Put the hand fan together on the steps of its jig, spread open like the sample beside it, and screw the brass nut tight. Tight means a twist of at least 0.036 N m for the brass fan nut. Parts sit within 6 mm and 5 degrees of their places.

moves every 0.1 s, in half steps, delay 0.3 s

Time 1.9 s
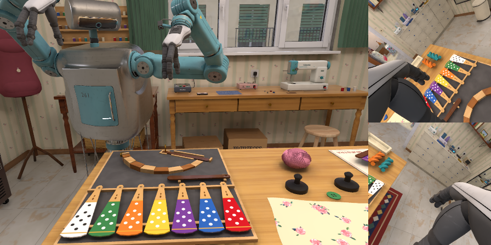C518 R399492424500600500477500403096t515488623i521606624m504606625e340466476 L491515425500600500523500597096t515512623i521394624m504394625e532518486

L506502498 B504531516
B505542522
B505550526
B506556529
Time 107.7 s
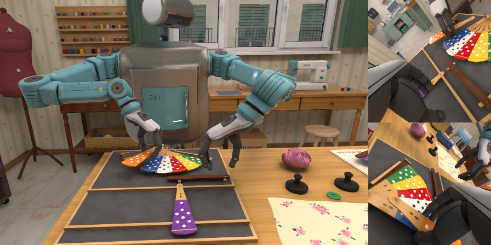C518 R470579425498600495585499447028t514520624i521562625m504564625e377532440 L522570382500600501600500503042t515482624i521425625m504424625e578529442

hold
hold
hold
R502504504500500502500
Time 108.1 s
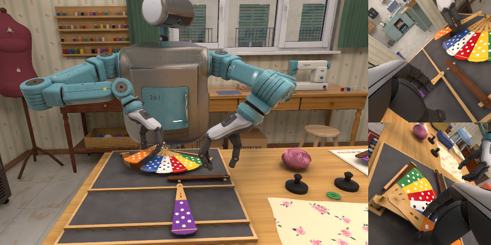C518 R471580429498600496585499447028t514520624i521562625m504564625e378533440 L522570382500600501600500503042t515482624i521425625m504424625e578529442

R506506510e508500494
R508506514e510502494
R508506514498502500500e512504494
R506506512e510506496
R504504508500500502500e508506496
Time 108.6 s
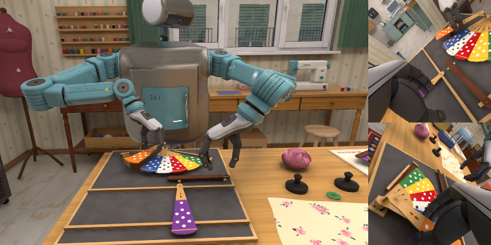C518 R472581431497600496585500447028t514520624i521562625m504564625e379533439 L523570382500600501600500503042t515482624i521425625m504424625e578529442

R502504506e506504498
R502504502
R500506500
R500508500
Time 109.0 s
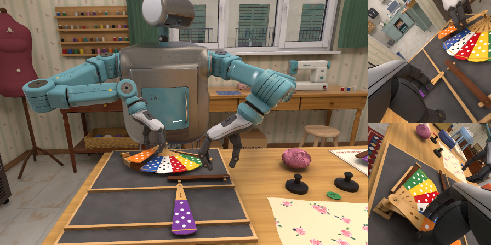C518 R473582433496600495584501446028t514520624i521562625m504564625e381534438 L522570382500600501600500503042t515482624i521425625m504424625e578529442

R500508500
R500508500
hold
hold
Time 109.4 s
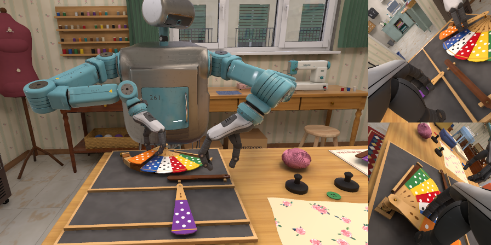C518 R473583433496600495584501446028t514520624i521562625m504564625e381535438 L523570382500600501600500503042t515482624i521425625m504424625e578529442

hold
R500502500
R500506500
hold
hold
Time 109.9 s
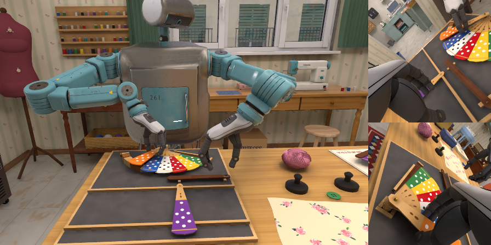C518 R473584433496600495584501446028t514520624i521562625m504564625e381536439 L522570382500600501600500503042t515482624i521425625m504424625e578529442

hold
Rt501503500i500498500m500499500
Rt501500500i500499500m500499500
Rt500499500i500501500m500501500
Rt500499500i500502500m500502500
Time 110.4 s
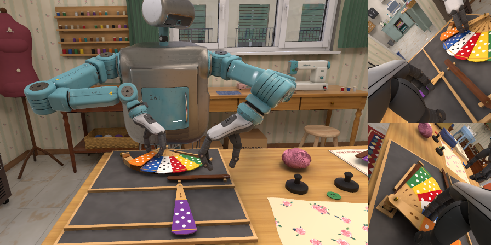C518 R473585433496600495584501446028t515520624i521562625m504565625e381536439 L522570382500600501600500503042t515482624i521425625m504424625e578529442

Rt499498500i500503500m500503500
Rt500497500i500503500m500503500
Rt500495500i500511500m500509500
Rt500498500
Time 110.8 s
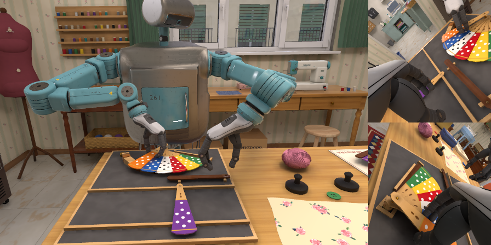C518 R473585433496600495584501446032t515518625i521564626m504567626e381536439 L522570382500600501600500503042t515482624i521425625m504424625e578529442

Rt500502500i500508500
hold
R500494500t500503500 L494502498
R500480500 L484506494
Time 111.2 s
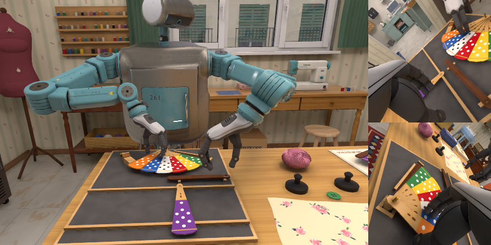C518 R473585433496600495584501446044t515515625i521573626m504574626e381536439 L522570382500600501600500503042t515482624i521425625m504424625e578529442

R496466500500496500500 L466510485
R492456502500488500500 L446516475
R484460504500478502500 L431522469
R478476506502470502500 L425528467
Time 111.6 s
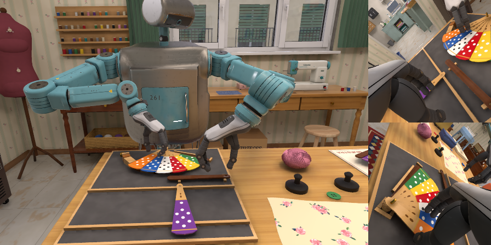C518 R472581433496600495585501447042t515518625i521575626m504575626e380534438 L519571381500600501600500503042t515482624i521425625m504424625e575530440

R476490508502464500500 L433530469
R474496508502462500500 L444532475
R474496508502462500500 L458530481
R474496506502462500500 L472526487
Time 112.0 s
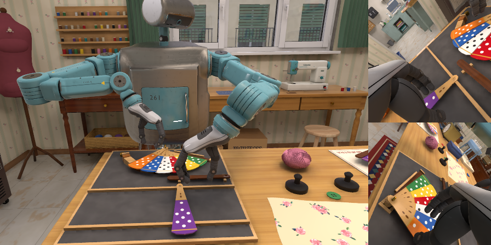C518 R468575434497600495594501466042t515518625i521575626m504575626e374527441 L504576374500600501600500503042t515482624i521425625m504424625e559531434

R474496508502462500500 L484518494
R474496508502462500500 L494508498
R476494508502462502500
R476494506502462502500
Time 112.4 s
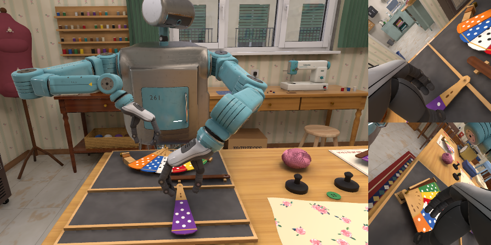C518 R463574435498600496599502490042t515518625i521575626m504575626e369525444 L498582371500600501600500503042t515482624i521425625m504424625e551532433

R474496506502460500500
R474496508502460500500e494492504
R474496508502462502500 Le504494500
R474494506502462502500
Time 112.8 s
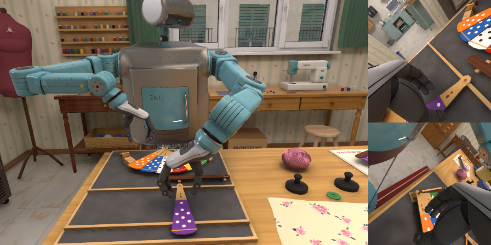C518 R457573437499600497598502521042t515518625i521575626m504575626e365523447 L497582371500600501600500503042t515482624i521425625m504424625e550532432

R474494506502462500500
R476496508502462500500
R476496508500462502500
R474496508500460502500
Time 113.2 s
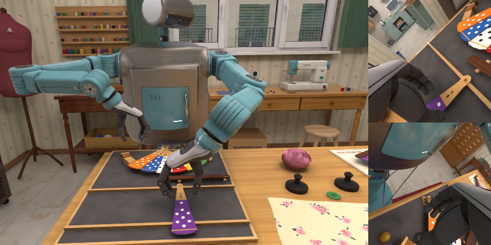C518 R452572438500600498588501548042t515518625i521575626m504575626e365522448 L497582371500600501600500503042t515482624i521425625m504424625e550531432

R474496508502460500500
R474496506502462500500
R476496506502464502500
R478496506502468502500
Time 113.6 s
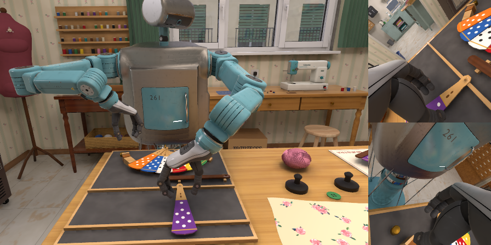C518 R446571440500600499570501571042t515518625i521575626m504575626e366523447 L497582371500600501600500503042t515482624i521425625m504424625e550532432

R484496506502474502500
R488498504500482500500
R494498502500490500500
hold
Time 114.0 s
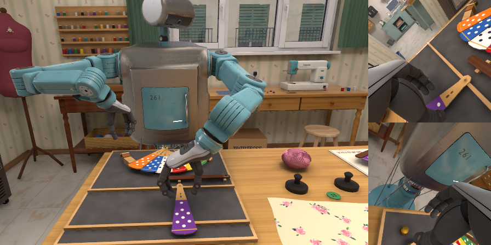C518 R442570441500600500551500586042t515518625i521575626m504575626e367523445 L497582371500600501600500503042t515482624i521425625m504424625e550532432

R500500500
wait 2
L500508498500498500500
L498516498500496500500
L496524498500496500500
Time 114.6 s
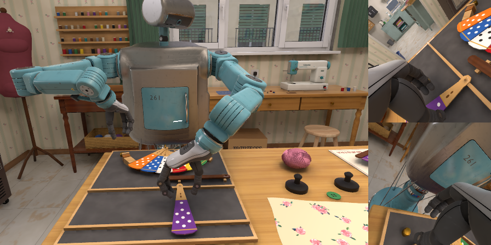C518 R441570442500600500547500588042t515518625i521575626m504575626e368523445 L497582371500600501600500503042t515482624i521425625m504424625e550532432

L496528498498496500500
L496526498498494500500
L498520498
L500510498
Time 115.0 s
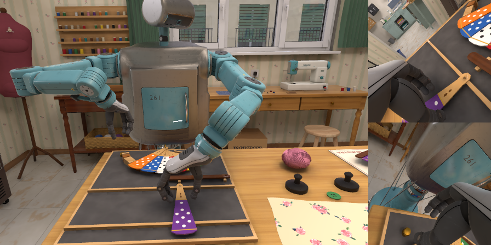C518 R441570442500600500548500588042t515518625i521575626m504575626e368523445 L497587370500600500600500506042t515482624i521425625m504424625e550534433

hold
hold
Lt500496500i500505500m500504500
hold
Lt500496500m500504500
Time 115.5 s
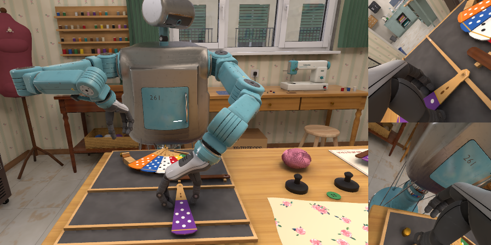C518 R441570442500600500548500588042t515518625i521575626m504575626e368523445 L497589370500600500600500508042t515482624i521425625m504425625e549535433

Lt500496500i500506500m500504500
Lt500496500m500504500
Lt500495500i500506500m500504500
Lt500495500i500507500m500504500
Lt500501500i500507500m500499500
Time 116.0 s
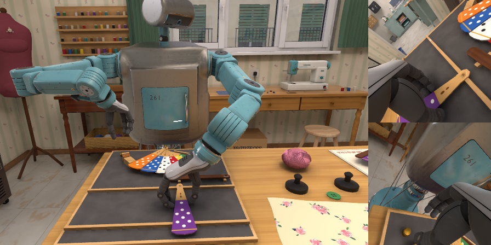C518 R441570442500600500548500588042t515518625i521575626m504575626e368523445 L497589370500600500600500508035t515479624i521429626m505429625e549535433

Li500508499
Lt500495499i500505498m500502499
Lt501488498i500505498m500504499
Lt501486497i500505498
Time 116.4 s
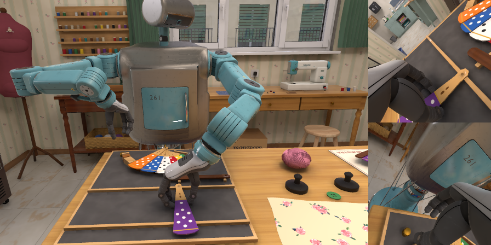C518 R441570442500600500548500588042t515518625i521575626m504575626e368523445 L496589370500600500600501508030t515477625i521433627m504431625e549535433

Li500506498
hold
Lt501490498m500504499
hold
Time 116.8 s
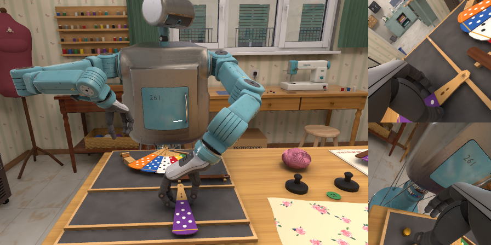C518 R441570442500600500548500588042t515518625i521575626m504575626e368523445 L497589370500600500600500508028t515475624i521434626m504432625e549535433

hold
Lt501492498i500504499
hold
hold
Lm500503499
hold
Li500503499
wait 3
L500488500
L500476500
L500466500
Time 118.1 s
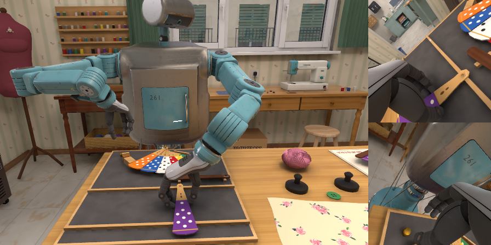C518 R441570442500600500548500588042t515518625i521575626m504575626e368523445 L497589370500600500600500508028t515476624i521434625m504432625e549535433

L500466500
L500478500t500492498
hold
Lt499492498
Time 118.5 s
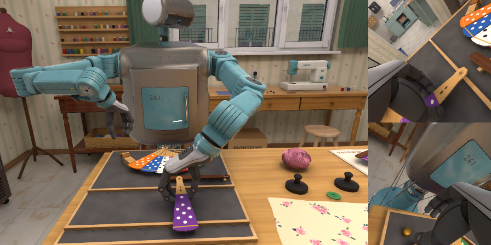C518 R441569442500600500548500588042t515518625i521575626m504575626e368523445 L497583370500600500600500508028t516475624i522434625m504432625e551533433

hold
L498498500
L494492508
L490486520500504500500
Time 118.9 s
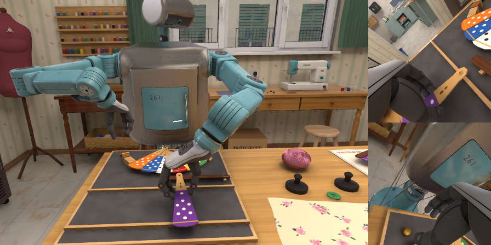C518 R441570442500600500548500588042t515518625i521575626m504575626e368523445 L497582370500600500600500508028t515475624i522434625m504432625e551532433

L483488538498512502500
L475492554496522502500e528506507
L467496565496530502500e522506506
L463498573498536502500e514510506
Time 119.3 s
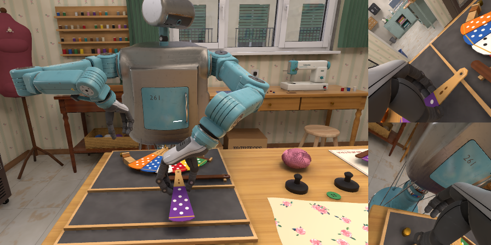C518 R441570442500600500548500588042t515518625i521575626m504575626e368523445 L494580374500600499600500504028t515475624i522434625m504432625e554533433

L463500577498538502500e510512506
L463500577496538502500
L463498577496536502500
L463500577498536502500
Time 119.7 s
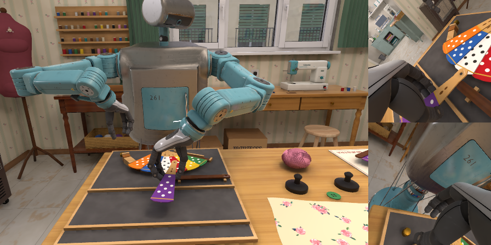C518 R441570442500600500548500588042t515518625i521575626m504575626e368523445 L487579389498600496598501479028t515475624i522434625m504432625e558535435

L461500575498538502500
L461500575498538502500
L463498575496536502500
L463498575496536502500e480502496
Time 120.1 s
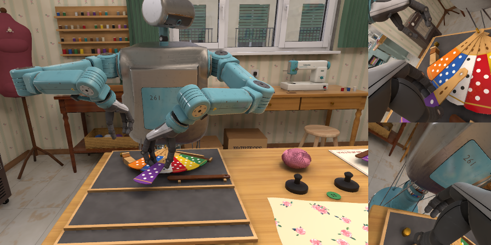C518 R441570442500600500548500588042t515518625i521575626m504575626e368523445 L478579406495600494589501453028t515475624i522434625m504432625e557537435

Re500492498 L465500569498534502500e478500496
L469500561498528502500
L473502554498520502500
L477504548500514500500
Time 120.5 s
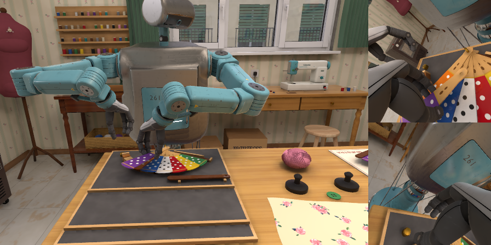C518 R441570442500600500548500588042t515518625i521575626m504575626e368522445 L470579421492599493573501432028t515475624i522434625m504432625e553538435

L481506540
L485506530500502500500
L492504514
hold
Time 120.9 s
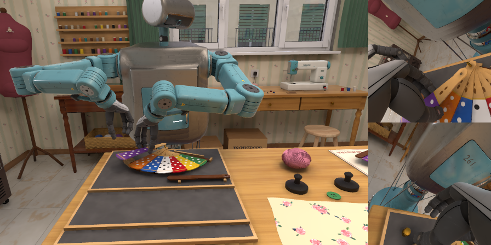C518 R441570442500600500548500588042t515518625i521575626m504575626e368522445 L465580432491599493565500424028t515475624i522434625m504432625e549540435

L500500500
hold
hold
L504502504
L510504508
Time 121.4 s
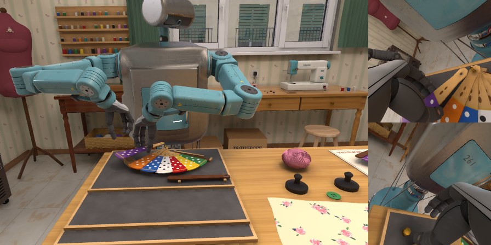C518 R441570442500600500548500588042t515518625i521575626m504575626e368522445 L464580434491599493565500424028t515475624i522434625m504432625e549540435

L514504510502498500500
L514504512
L510504510
L508504508500498500500
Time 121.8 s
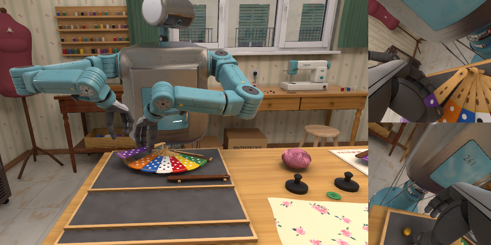C518 R441570442500600500548500588042t515518625i521575626m504575626e368522445 L465581435491599493565500424028t515475624i522434625m504432625e550541435

L504504504
L502504500
L500506500
L500510500
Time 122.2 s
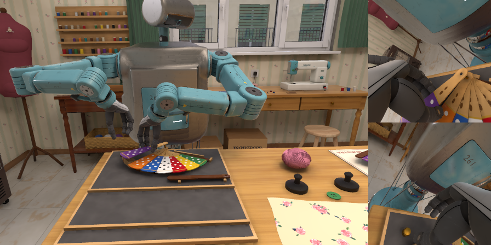C518 R441570442500600500548500588042t515518625i521575626m504575626e368522445 L467582437491599493566501425028t515475624i522434625m504432625e553542436

L500510500
L500510500
hold
hold
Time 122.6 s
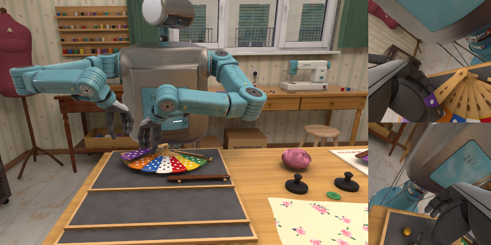C518 R441570442500600500548500588042t515518625i521575626m504575626e368522445 L467583437491599493566501425028t515475624i522434625m504432625e553543436

hold
Lt501496499i500502499m500502499
Lt500499500i500501500m500501500
Lt500501500i500499500m500499500
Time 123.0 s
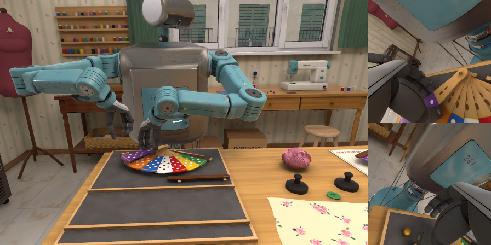C518 R441570442500600500548500588042t515518625i521575626m504575626e368522445 L467584437491599493566501425028t515475624i522434625m504432625e553543437

Lt500501500i500498500m500498500
Lt500502500i500497500m500497500
Lt500503500i500497500m500497500
Lt500504500i500494500m500496500
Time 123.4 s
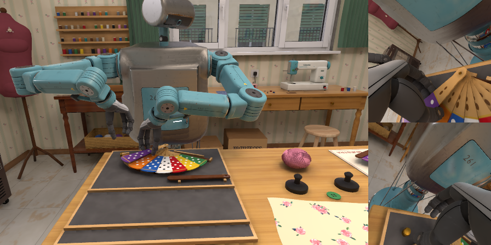C518 R441570442500600500548500588042t515518625i521575626m504575626e368522445 L467584437491599493566501425031t515477624i522432625m504430625e553543437

hold
hold
Lm500499500
R494500498500498500500 L500494500
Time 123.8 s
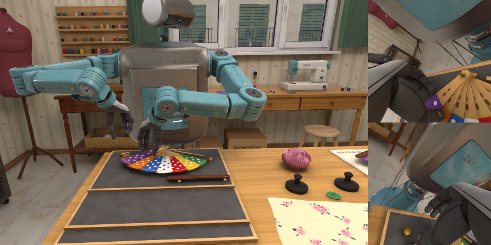C518 R441570442500600500548500588042t515518625i521575626m504575626e368522445 L467584437491599493566501425039t515480624i522427625m504426625e553543437

R482500496500494500500 L500484500
R470500493500492500500 L506470494500504500500
R462500491500490500500 L516460486500508500500
R460500491500488500500 L533466473500516498500
R466500493500490502500 L551482455502524496500
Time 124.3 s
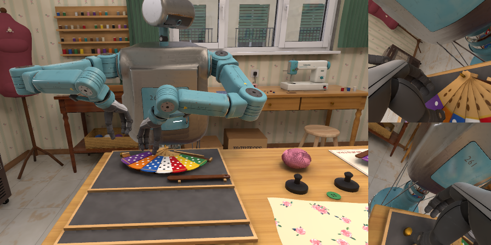C518 R438569441500600500545500589042t515518625i521575626m504575626e366522446 L468582437491599494566501425041t515481624i522426625m504425625e553542436

R478500496500494502500 L563494443502532494500e506474494
R490500496 L569500439502534494500
R498500498500498500500 L571500439500534494500
R500500500 L571500439500534494500
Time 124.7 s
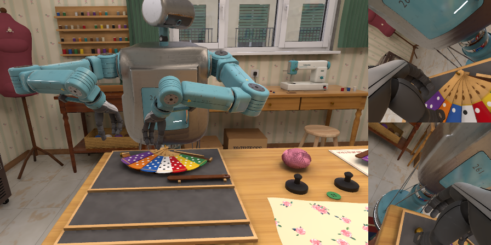C518 R431570440499600500539500592042t515518625i521575626m504575626e363522449 L476576430492600495555501416041t515481624i522426625m504425625e555537435

L569500439500536492500
L569502439502536492500e484456486
L565502441502532494500e484442486
L559502447500528494500e482448490
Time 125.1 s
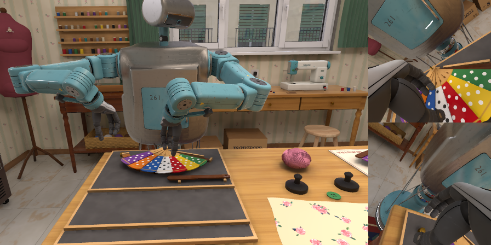C518 R430569439499600500537500593042t515518625i521575626m504575626e364521449 L491576417494600498532500405041t515481624i522426625m504425625e554533433

L553510455498524496500e480468492
L545520461498516496500e482490496
L535524469498510498500
L522524480
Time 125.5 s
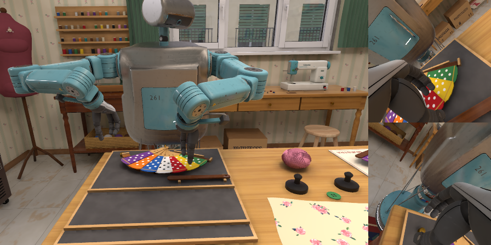C518 R430569439499600500537500593042t515518625i521575626m504575626e364521449 L505576405498600500510501400041t515481624i522426625m504425625e550523431

L512516490
L506508496500500498500
hold
hold
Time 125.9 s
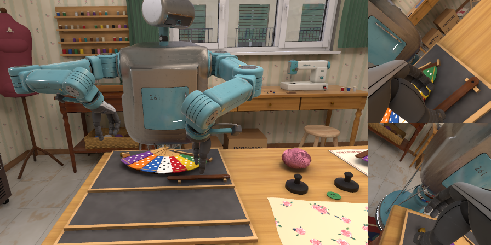C518 R430569439499600500537500593042t515518625i521575626m504575626e364521449 L512581400499600500503500400041t515481624i522426625m504425625e548524431

hold
hold
L498504500t500498500i499502500m500503500
L498508500i499501500m500501500
L498510500t501494500i500504500m500502500
